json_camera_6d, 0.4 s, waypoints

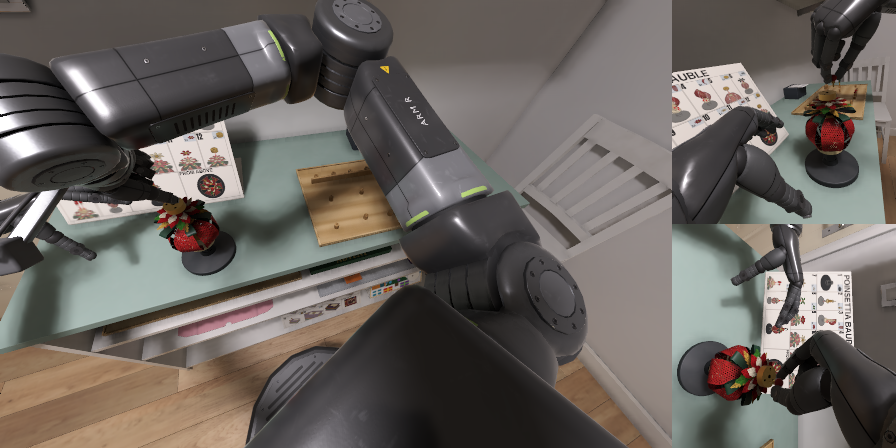R -287 -46 373, 18 19 97, -93 -28 23, 2, tips 15 34 125, 16 58 125, 7 44 69, -10 41 62, -21 40 56. L -436 5 425, 61 41 68, -44 89 -14, 96, tips 15 12 123, 21 -106 124, 4 -106 125, -13 -107 122, -28 -104 102. Base. Head -43 49. Camera 1305, 7 -59 -80
{"right": {"position": [-0.287, -0.046, 0.373], "rotation": [-0.312, 0.941, -0.129, -0.934, -0.278, 0.226], "gripper": 0.002, "thumb": [0.015, 0.034, 0.125], "index": [0.016, 0.058, 0.125], "middle": [0.007, 0.044, 0.069], "ring": [-0.010, 0.041, 0.062], "little": [-0.021, 0.040, 0.056]}, "left": {"position": [-0.436, 0.005, 0.425], "rotation": [0.664, 0.209, -0.718, -0.435, 0.889, -0.143], "gripper": 0.096, "thumb": [0.015, 0.012, 0.123], "index": [0.021, -0.106, 0.124], "middle": [0.004, -0.106, 0.125], "ring": [-0.013, -0.107, 0.122], "little": [-0.028, -0.104, 0.102]}, "base": [0.000, 0.000, 0.000], "head": [-0.742, 0.855]}

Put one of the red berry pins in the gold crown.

{"right": {"position": [-0.287, -0.043, 0.378], "rotation": [-0.312, 0.940, -0.137, -0.934, -0.277, 0.226], "gripper": 0.001, "thumb": [0.016, 0.039, 0.123], "index": [0.016, 0.054, 0.125], "middle": [0.007, 0.044, 0.070], "ring": [-0.010, 0.041, 0.062], "little": [-0.021, 0.039, 0.057]}, "left": {"position": [-0.436, 0.004, 0.426], "rotation": [0.664, 0.209, -0.718, -0.435, 0.889, -0.143], "gripper": 0.096, "thumb": [0.015, 0.012, 0.123], "index": [0.021, -0.106, 0.124], "middle": [0.004, -0.106, 0.125], "ring": [-0.013, -0.107, 0.122], "little": [-0.028, -0.104, 0.102]}, "base": [0.000, 0.000, 0.000], "head": [-0.742, 0.855]}
